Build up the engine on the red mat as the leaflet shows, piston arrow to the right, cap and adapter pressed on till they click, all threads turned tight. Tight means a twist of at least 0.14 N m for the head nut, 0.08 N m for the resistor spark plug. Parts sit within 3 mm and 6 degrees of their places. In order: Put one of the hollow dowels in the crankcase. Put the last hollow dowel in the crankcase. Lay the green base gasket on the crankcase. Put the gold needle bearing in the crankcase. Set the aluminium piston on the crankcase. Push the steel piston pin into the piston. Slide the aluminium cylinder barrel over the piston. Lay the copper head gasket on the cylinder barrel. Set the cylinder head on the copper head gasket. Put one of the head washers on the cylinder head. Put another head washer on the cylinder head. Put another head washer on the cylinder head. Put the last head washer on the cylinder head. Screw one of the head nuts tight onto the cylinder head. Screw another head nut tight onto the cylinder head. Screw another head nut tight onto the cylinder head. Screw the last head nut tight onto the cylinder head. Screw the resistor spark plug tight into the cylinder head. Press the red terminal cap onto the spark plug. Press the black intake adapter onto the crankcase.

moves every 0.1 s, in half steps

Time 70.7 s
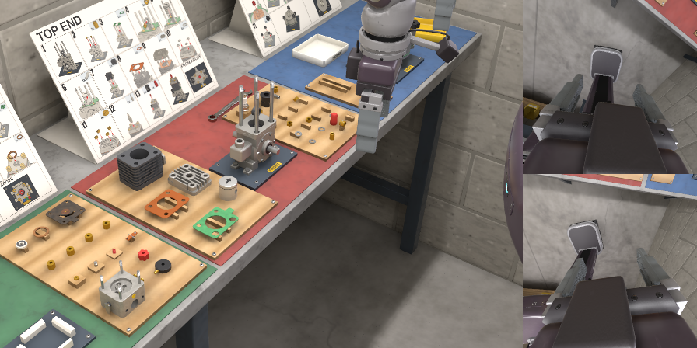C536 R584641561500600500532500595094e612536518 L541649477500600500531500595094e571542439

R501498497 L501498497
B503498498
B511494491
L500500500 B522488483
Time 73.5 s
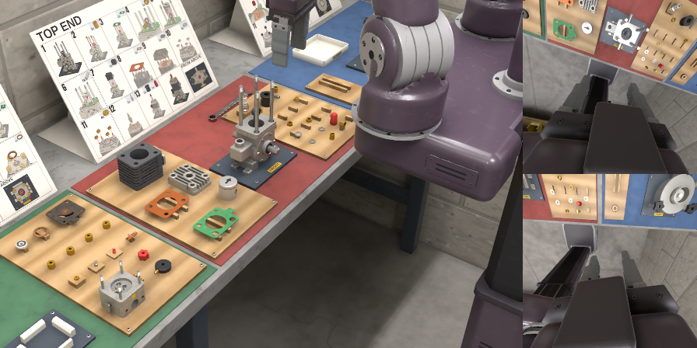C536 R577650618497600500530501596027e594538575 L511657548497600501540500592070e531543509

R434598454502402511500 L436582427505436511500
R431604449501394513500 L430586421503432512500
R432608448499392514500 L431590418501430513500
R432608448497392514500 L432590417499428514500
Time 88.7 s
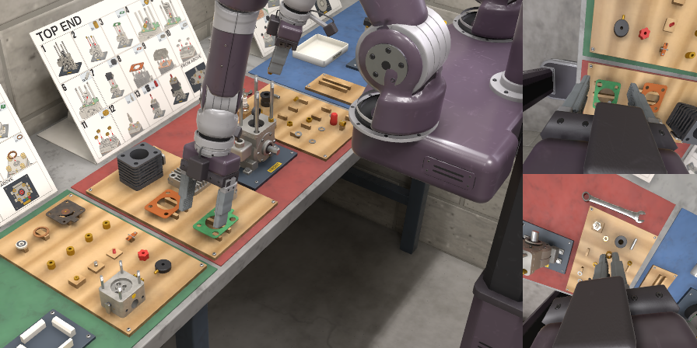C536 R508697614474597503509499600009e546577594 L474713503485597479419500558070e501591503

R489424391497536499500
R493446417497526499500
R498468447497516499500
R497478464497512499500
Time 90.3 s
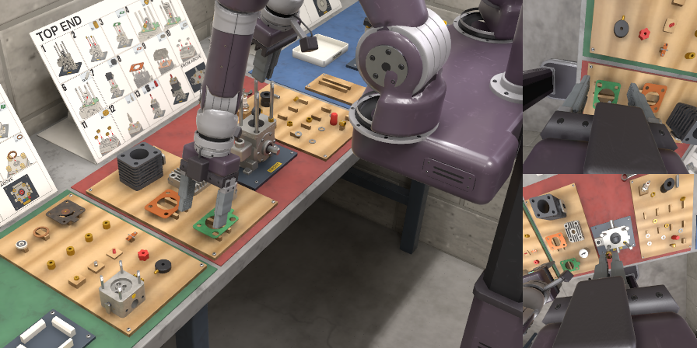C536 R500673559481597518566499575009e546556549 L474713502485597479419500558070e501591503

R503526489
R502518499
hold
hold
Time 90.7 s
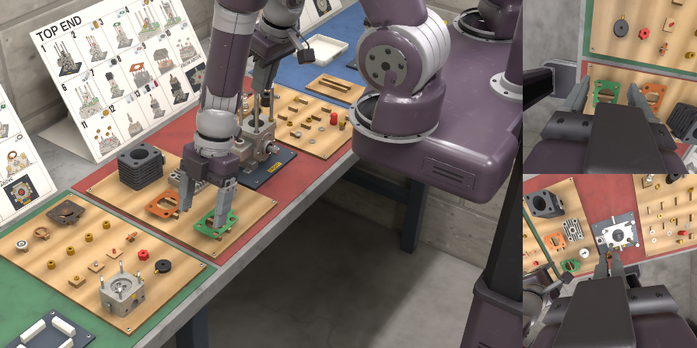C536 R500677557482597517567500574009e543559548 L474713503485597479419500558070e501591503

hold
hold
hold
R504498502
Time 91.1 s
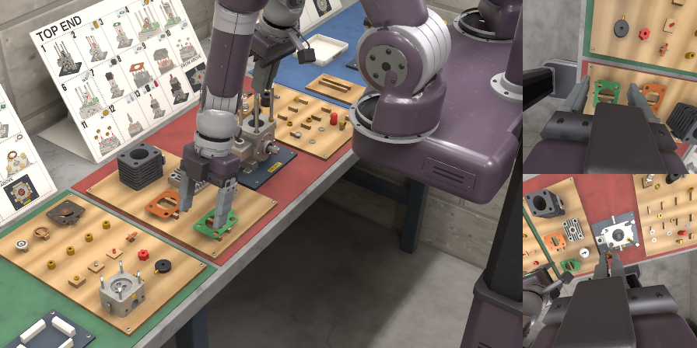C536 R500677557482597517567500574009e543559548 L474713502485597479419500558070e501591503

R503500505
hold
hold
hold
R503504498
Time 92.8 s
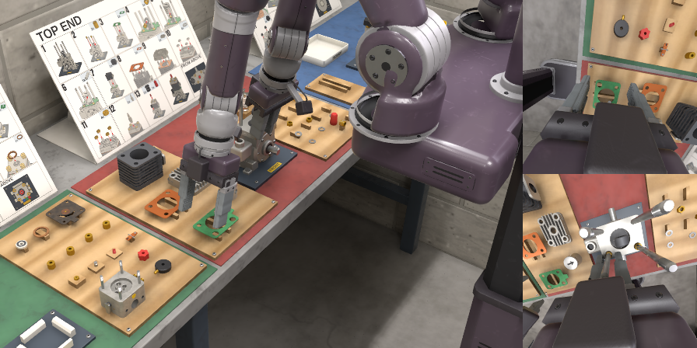C536 R501703558481597518567499574019e533581548 L474713503485597479419500558070e501591503

hold
hold
hold
hold
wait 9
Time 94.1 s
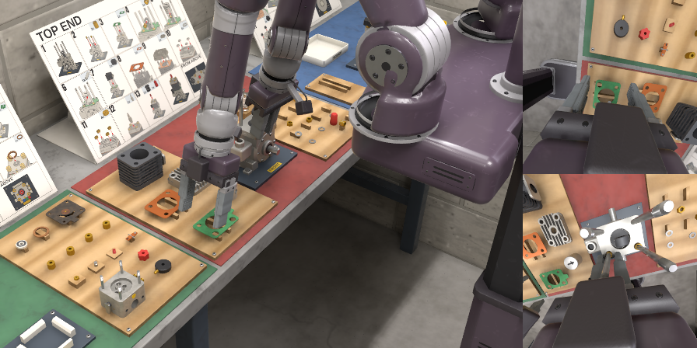C536 R501703558481597518567499574017e533581548 L474713503485597479419500558070e501591503

R514492489
R525488480
R530486477
R530484479498500497500 L503496501
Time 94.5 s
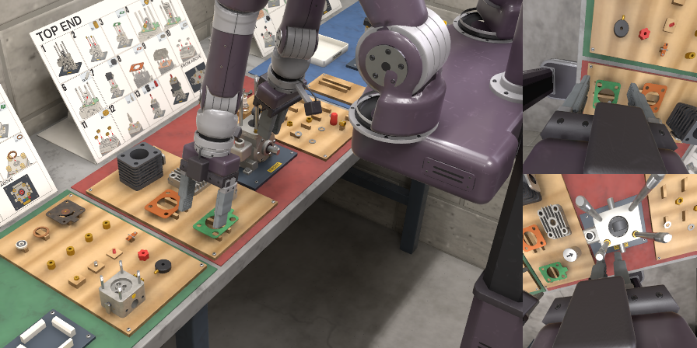C536 R505700554481597518567499574017e536578545 L474713502485597479419500558070e501591503

R526482489490500487500e504480510 L507488507
R526484505479500478506 L512482519
R541490529475498475500e474478561 L527486540
R570502556477496474500 L541496559
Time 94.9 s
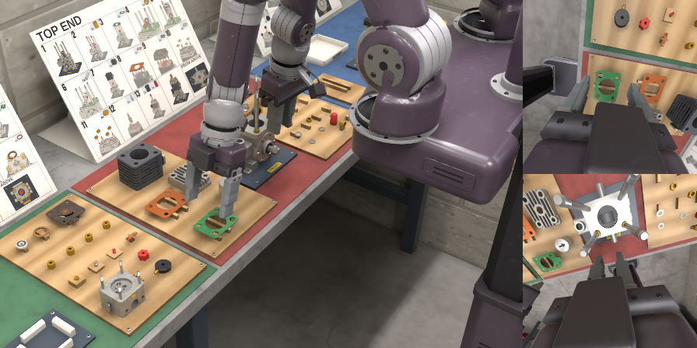C536 R511698556495600507566498575023e534573550 L477711509485597479419500558070e504589506

R592508580482494483500 L548502562
R607516596490494492500 L544510553
R602526597499494498500 L530520533
R593534590500492500500 L512526512
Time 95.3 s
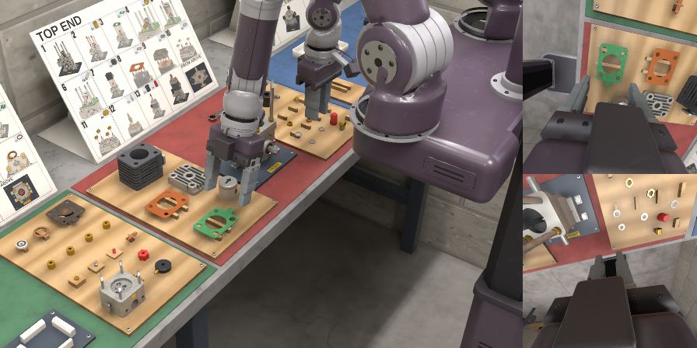C536 R532702576500600499563501578023e536574571 L484714518485597479419500558070e509592514

R588536589502492499500 L503520501
R584538587502494499500
R575538571502496499500
R559534553
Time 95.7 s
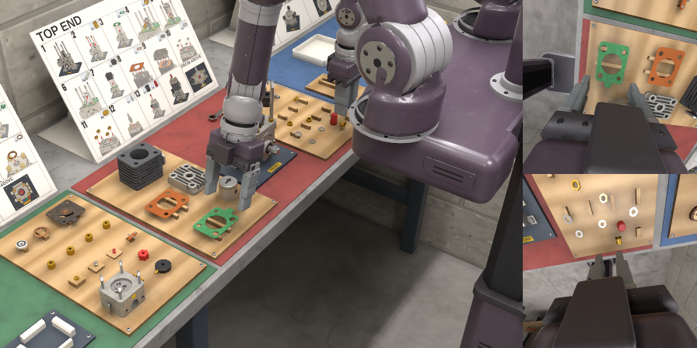C536 R549711593500600499560501580023e545582593 L484716518485597479419500558070e509594514

R533532531504498500500
R512532512
R502520499
Re586512419
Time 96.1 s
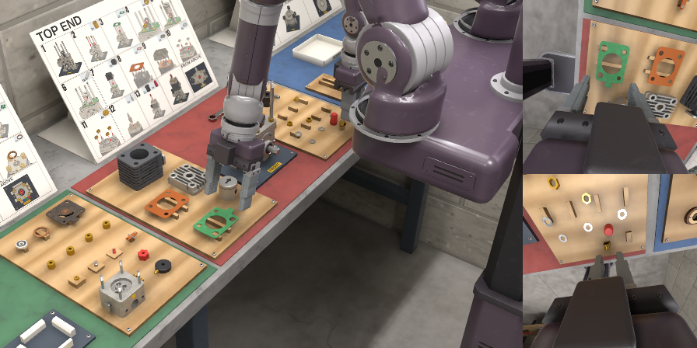C536 R552716596500600500559500580023e547589599 L484716518485597479419500558070e509594514

R501500497e589504419
Re589504419
Re589504419
Re590504421
Re590504421
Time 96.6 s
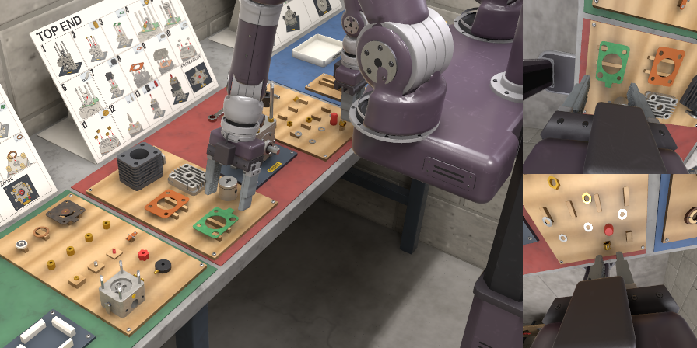C536 R552716596500600501559499581023e547589599 L484716518485597479419500558070e509594514

Re590504421
Re590504421
Re590504421 L501498497
Re590504421
Re590504421
Re590504421
Re590504421
Re590504421
Re590504421
Re590504421
Re590504421
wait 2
L501510497
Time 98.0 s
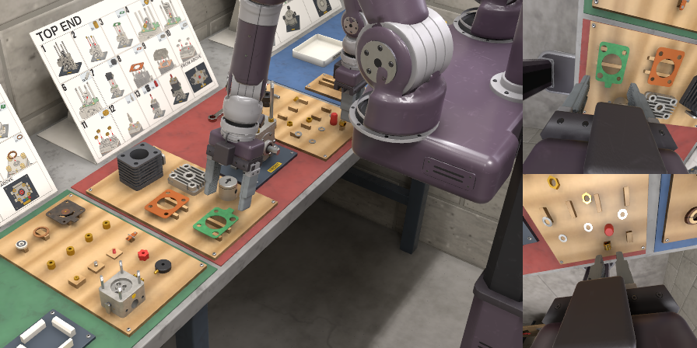C536 R552716595500600501559499581023e547589599 L484716518485597479419500558070e509594514

L502522496
L503534498502500499500
L502538499
L502528499
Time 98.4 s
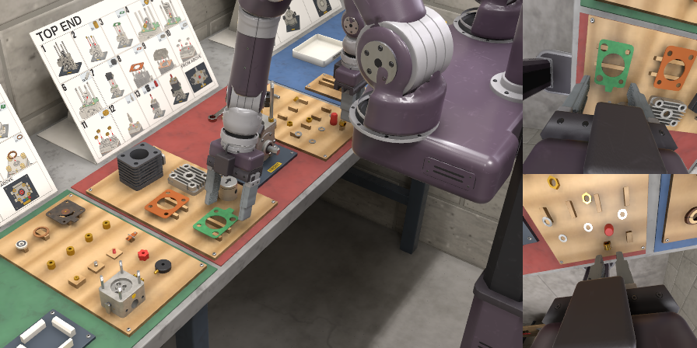C536 R552716596500600501559499581023e547589599 L485723518486597480419500558070e508601515

L502512499
L502502499
hold
hold
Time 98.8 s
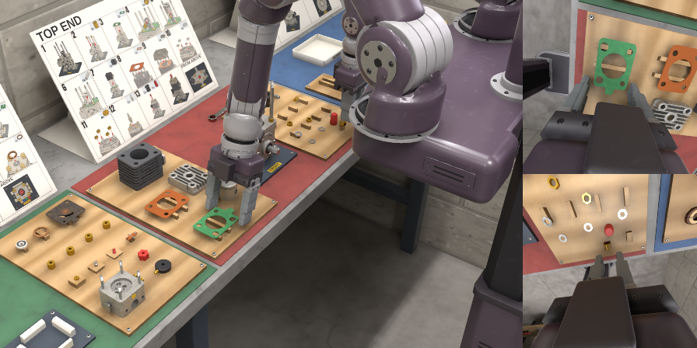C536 R552716595500600501559499581023e547589599 L485725518486597480419500558070e508602515

hold
L499500498501500502483
hold
L502498499500500500500
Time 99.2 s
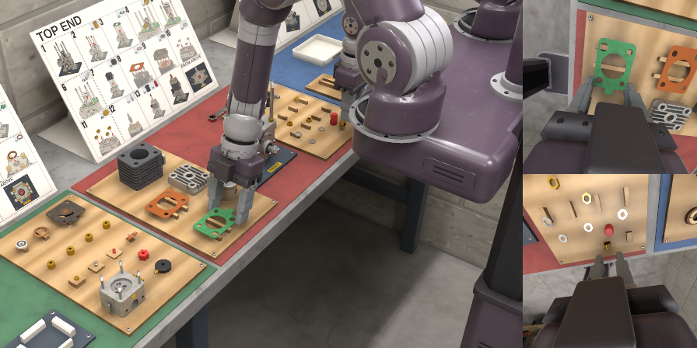C536 R552716596500600501559499581023e547589599 L484725518485597480419499558057e508603515

hold
hold
hold
L501482497
L502462499502500499500
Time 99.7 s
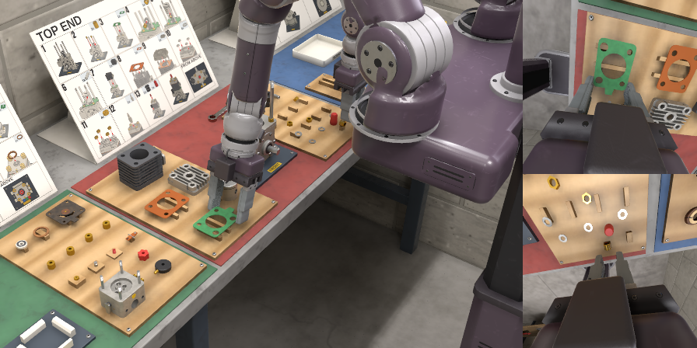C536 R552716596500600500559499581023e547589599 L485724518485597480419500558058e508601514

L507434512513500490500
L515412524522500482500
L517412534522500482500
L518424541518500484500
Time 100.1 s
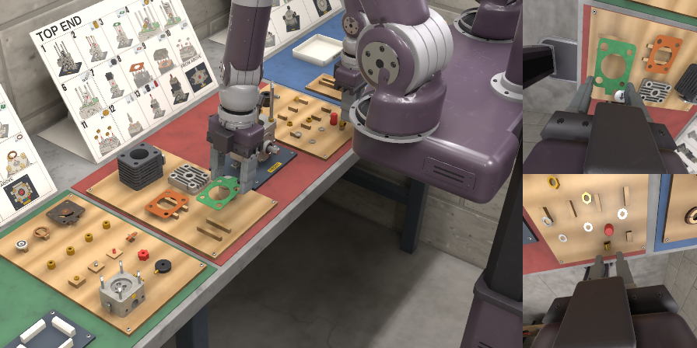C536 R552716595500600501559499581023e547589599 L486707523493600493419499558058e505583513

L521428548518500487500
L523418556511500491500
L525404567
L532402579
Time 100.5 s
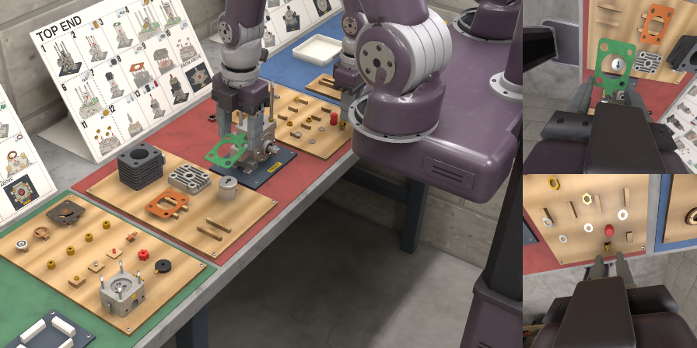C536 R551716596500600501559499581023e547589599 L490689535499600501419499558058e510567515

L535414591501500497500
L537438606
L540460614
L539478612498500501500
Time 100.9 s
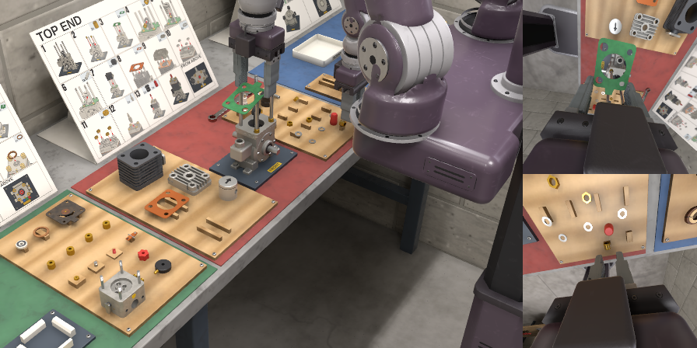C536 R552716595500600501559499581023e547589599 L498675557499600500419499558058e520562521

L535490603494500506500
L526506573484500512500
L515516540478500518500
L505522516478500518500
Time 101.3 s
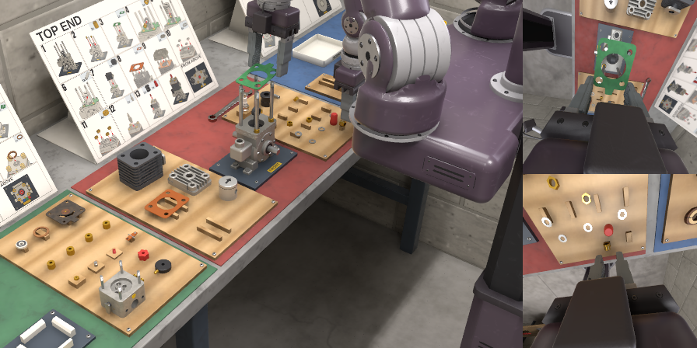C536 R552716596500600501559499581023e547589599 L503676574492599488419500558058e526571533

L500522500483500515500
L499514494
L500504496498500504500
hold
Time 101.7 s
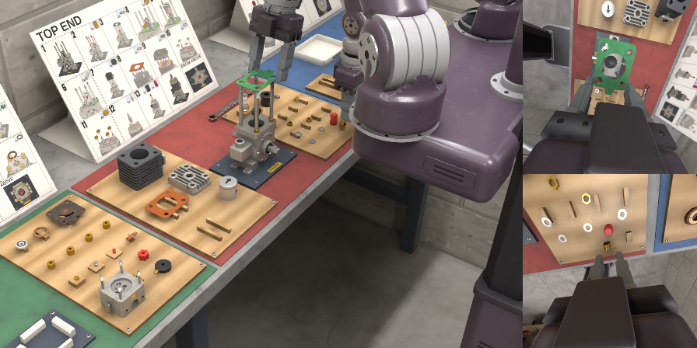C536 R552716596500600501559499581023e547589599 L503679574485597480419499558058e527576537

hold
R502486499 L501506497502500499500
R504476502 L501516497
R513470518 L501532497
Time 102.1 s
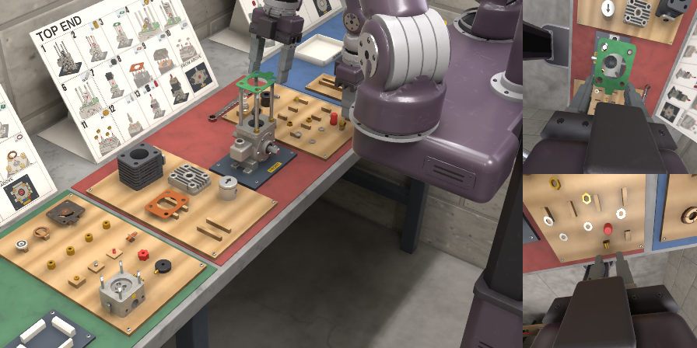C536 R552714596500600500559499581023e548587599 L503681574485597481419499558058e527577537

R524472532 L501546497
R527484533e526486515 L501558497e491536524
R521500527e526502524 L502566499
R512514516e512516519 L501566497
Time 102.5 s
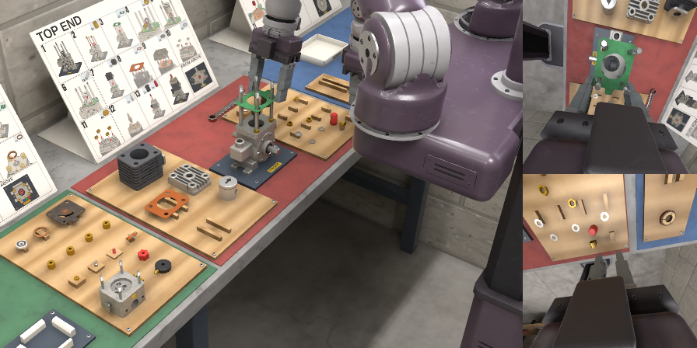C536 R557711603500600500559500581023e555583604 L503693574485597480418499558058e526585542

R506520501e500522512 L501560497
R501512497500500500500e496516505 L502542499
L503528498502500499510
L502518496502500499509
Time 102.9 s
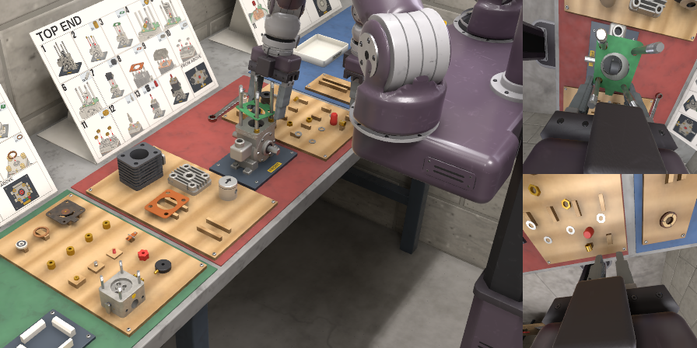C536 R557714603500600500559500581023e555586606 L503702574485597480419499558057e525592544

hold
hold
hold
hold
hold
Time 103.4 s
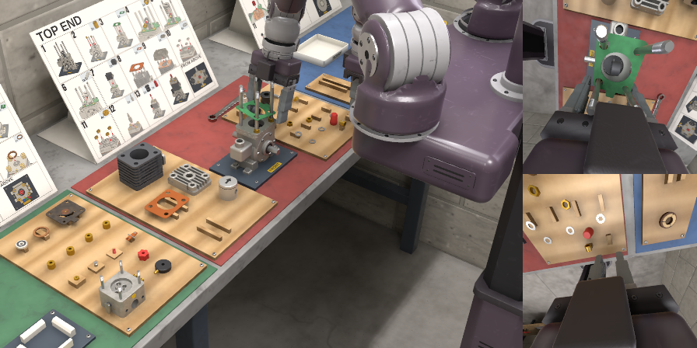C536 R557714604500600500559500581023e555586606 L503704574485597481419499558066e525593544

hold
R499498494
hold
hold
hold
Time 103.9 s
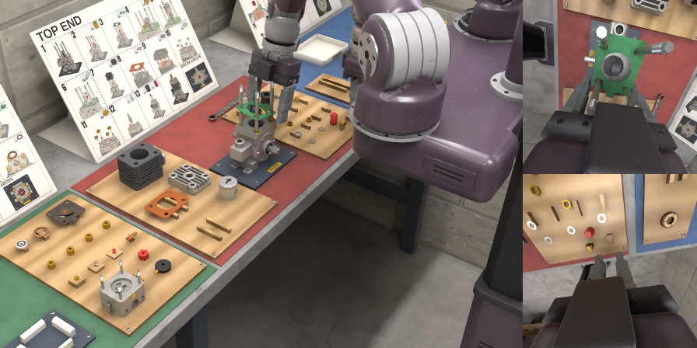C536 R557714603500600500559500581023e554586605 L503704574485597481419499558066e525593544

L500486496503500498500
L498472492506500494500
L492458486511500491500
L486452478514500489500
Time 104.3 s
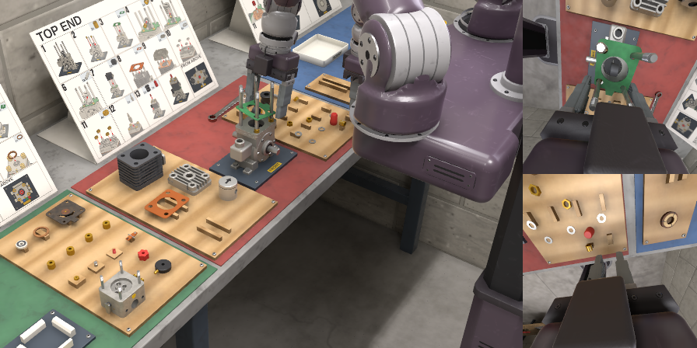C536 R557714603500600500559500581023e554586605 L502699573489598485419499558066e523587541

L482458471518500487500
L480468468518500487500
R501498497 L482478471514500489500
L485484479511500491500
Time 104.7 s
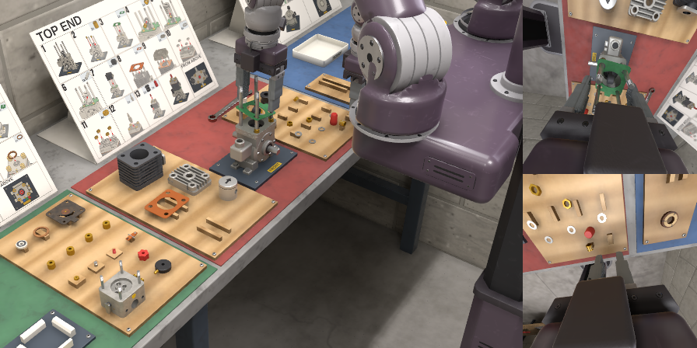C536 R557714603500600500559500581023e555586605 L498691567497600498419499558066e518576533

L493490488506500494500
L499496494
hold
hold
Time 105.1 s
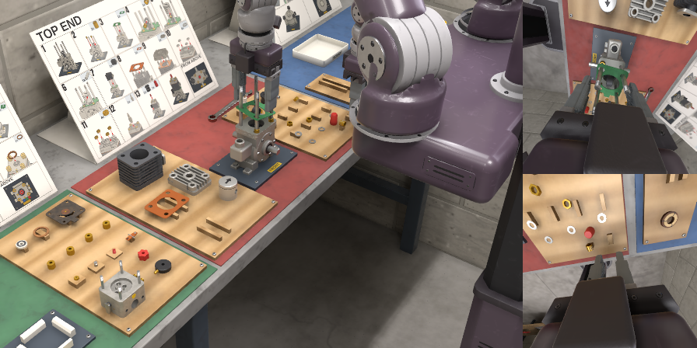C536 R557714603500600500559500581023e555586605 L497690566500600500419500558066e516575531

L501498497500500500483
hold
hold
hold
L501502497
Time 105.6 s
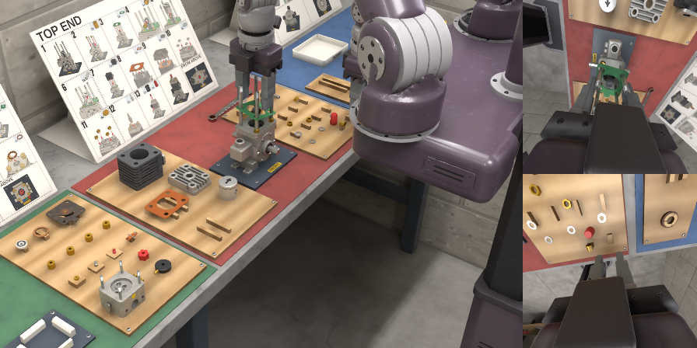C536 R557714603500600500559500581023e555586605 L497690566500600500419500558049e516575531

L502508499
L502512499
L501510497
L500508496
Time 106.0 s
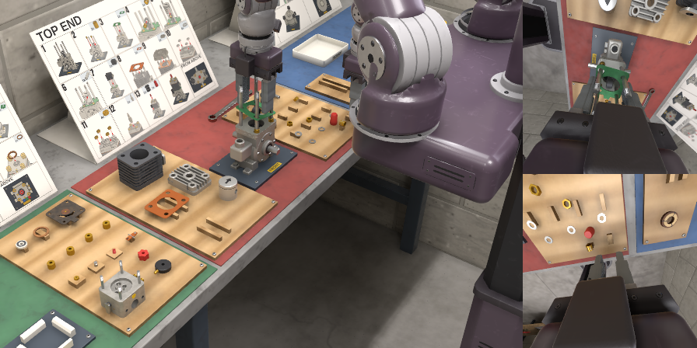C536 R557714603500600500559500581023e555586605 L497693566500600500419500558049e516577532

L501508497
L501508497
L501506497
L501504497
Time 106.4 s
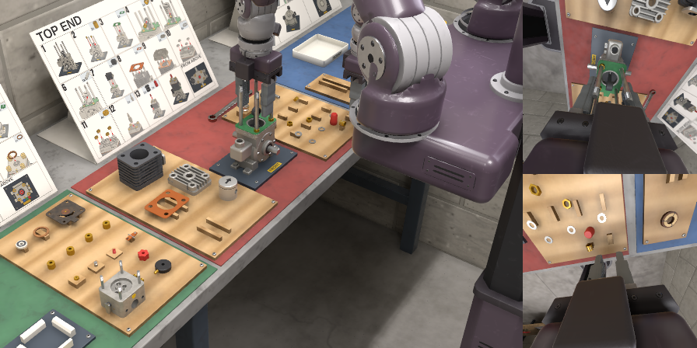C536 R557714603500600500559500581023e555586605 L497695566500600500419500558049e515578532

hold
hold
hold
R496486490 L501482497
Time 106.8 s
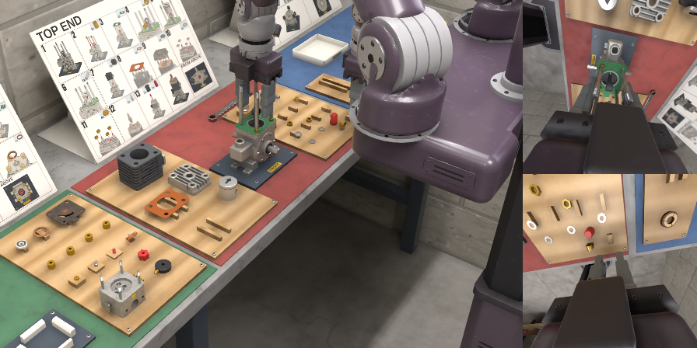C536 R557714603500600500559500581023e555586605 L497695566500600500419500558049e515578532

R489478483 L501462497
R476486465 L501432497502502499500
R469504453 L499412494500508500500
R477520463 L493420481500526500500
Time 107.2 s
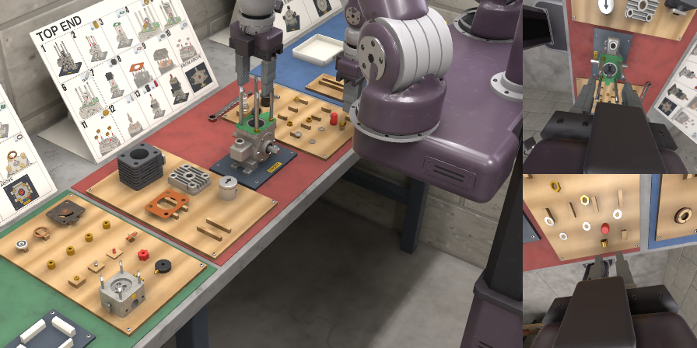C536 R552712596500600500559499581023e549584599 L496680565499600501422499562049e518569528

R491528482 L487442468500548500500
R497520495 L479470452497576499500
L475492440497598499500
L474506436500606500500
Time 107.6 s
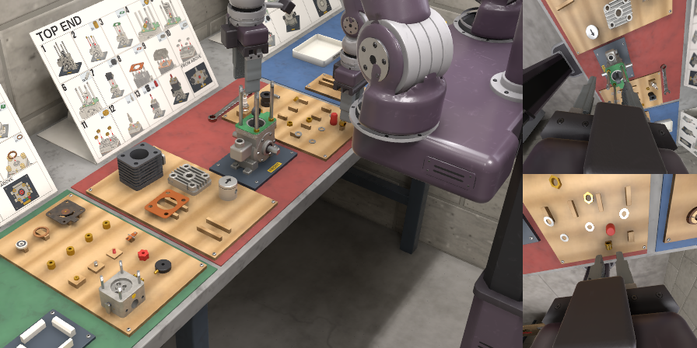C536 R551716595500600500559500581023e546589598 L492675555500600501471499596049e516562520

L476514438500606500500
L478522445498606501500
L482532452498606501500
L486542462499608503500
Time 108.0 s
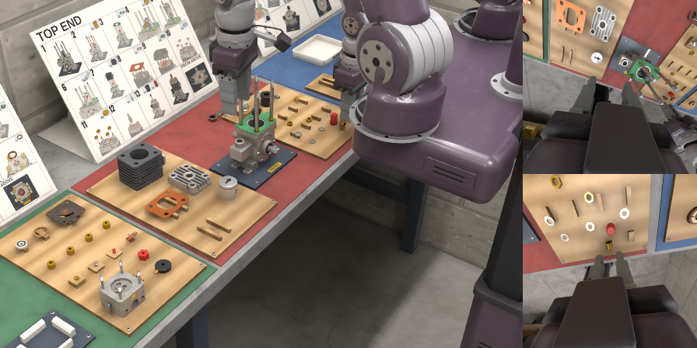C536 R551716595500600500559500581023e547589598 L487681544500600501549499587049e512563516

L487552468499608503500
L490556473498606501500
L491558475500606500500
L491560475501606502500
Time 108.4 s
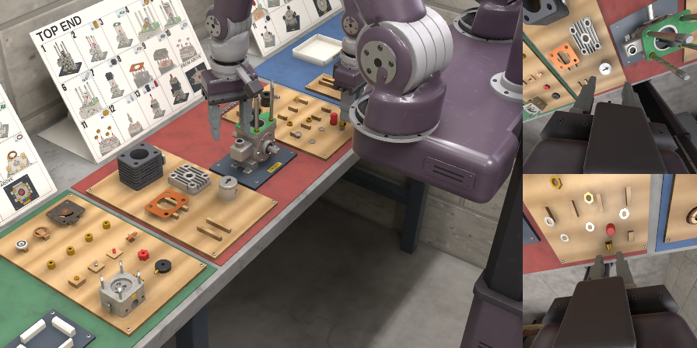C536 R551716595500600500559500581023e547589598 L485694538501600501597499525049e505571517

L491562475501606502500
L493562476501602502500
L492560479501590502500
L494550487501556502500
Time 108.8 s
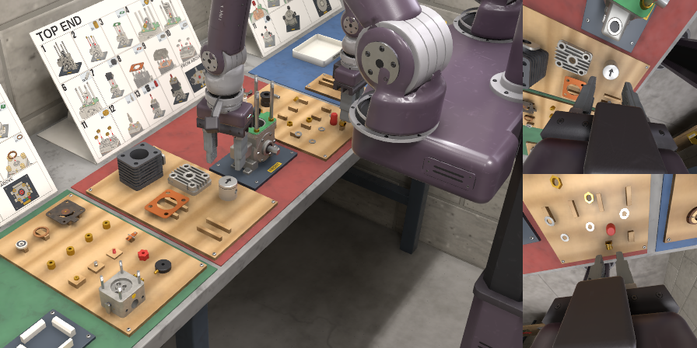C536 R551716595500600500559500581023e547589598 L483707534501600501590500457049e499582519

L499538494501522502500
L502520499
hold
hold
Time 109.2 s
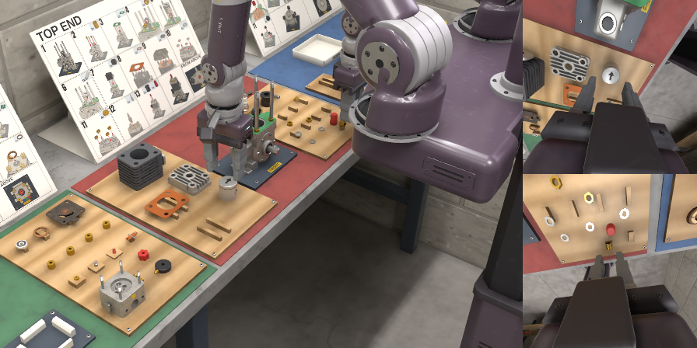C536 R551716595500600500559500581023e547589598 L483711534500600501588500453049e498586519

L501498497
R502502499
R502516499500498500500
R502530499500496500500
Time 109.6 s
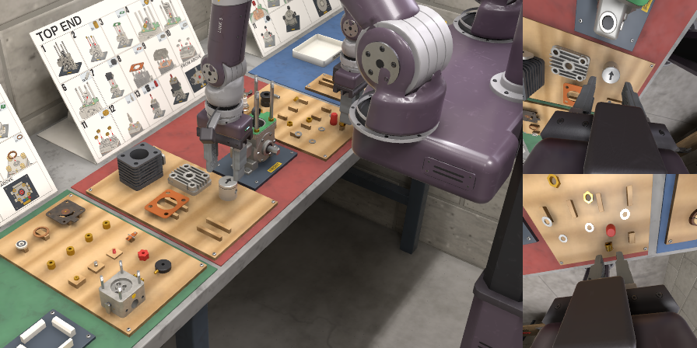C536 R551719595500600500558500581023e546591599 L483711533500600501588500453049e498586519

R502530499500496500500
R502520499
R502508499
hold
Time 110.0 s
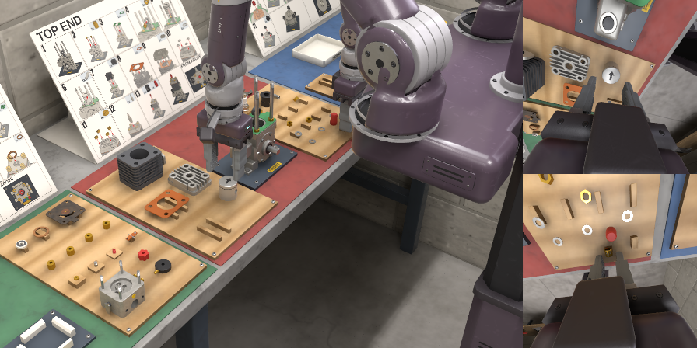C536 R551723595500600500557500582023e545596600 L483711534500600501588500453049e498586519

hold
R502498499500500500487
hold
hold
R501500497
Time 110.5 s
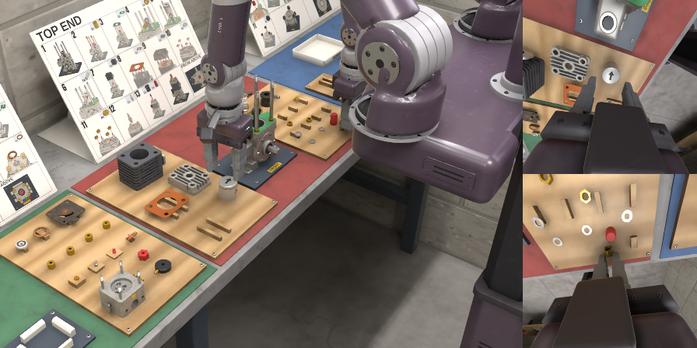C536 R551723595500600500557500582012e546596600 L483711534500600501588500453049e498586519

hold
hold
R502482499
R498464497
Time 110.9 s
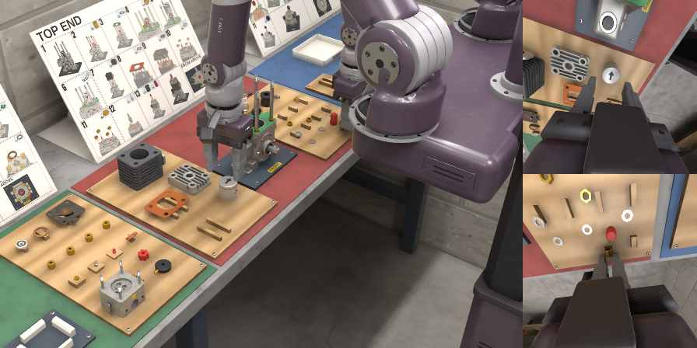C536 R551721595500600500557500582012e546594600 L483711534500600501588500453049e498586519

R486454485
R472450470
R450448449
R427446432
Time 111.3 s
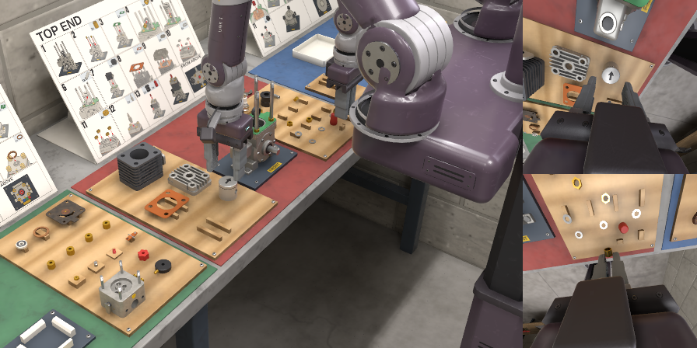C536 R545711589500600500557500582012e542584590 L483711534500600501588500453049e498586519

R416444420
R412442415498502501500
R411444416
R411450421
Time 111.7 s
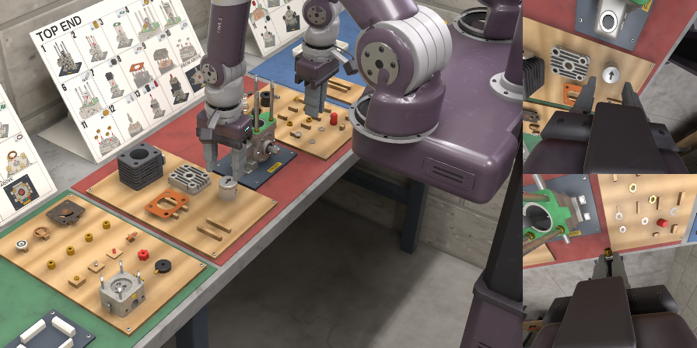C536 R526699572500600500558500581012e537573568 L483711533500600501588500453049e498586519

R413472431500500500500
R421496445
R437506473
R455506495
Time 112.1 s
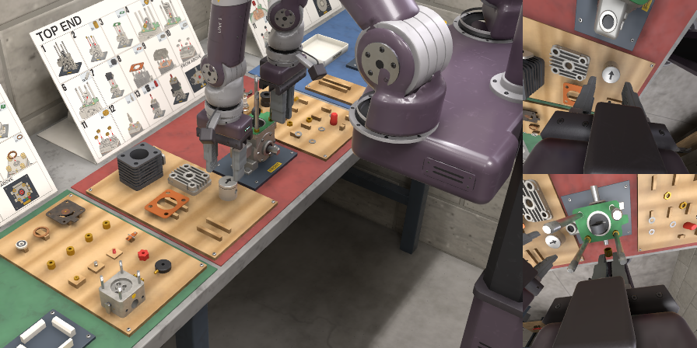C536 R510696561501600501558499581012e534573557 L483711533500600501588500453049e498586519

R476502503
R495500503
hold
hold
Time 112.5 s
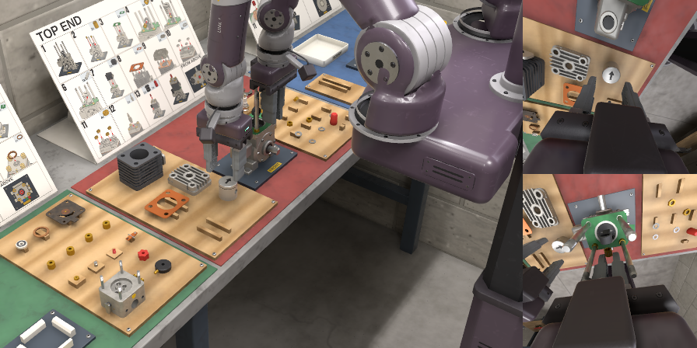C536 R506697561500600500558500581012e533575557 L483711533500600501588500453049e498586519

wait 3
R503500501
hold
hold
R503498501
hold
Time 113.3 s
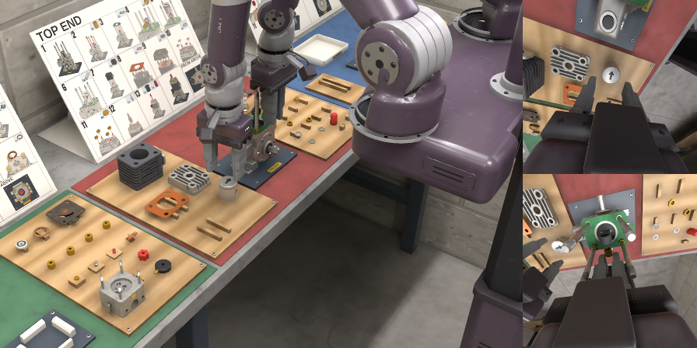C536 R507697561500600500558500581012e533575558 L483711533500600501588500453049e498586519

R498498504
R491498508
R487498510
R489498509
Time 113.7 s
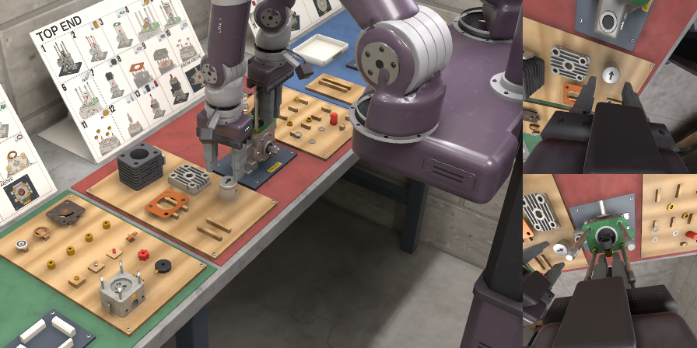C536 R505697563500600500558500581012e533576559 L483711533500600501588500453049e498586519

R491498508
R491498508
R493500507
hold
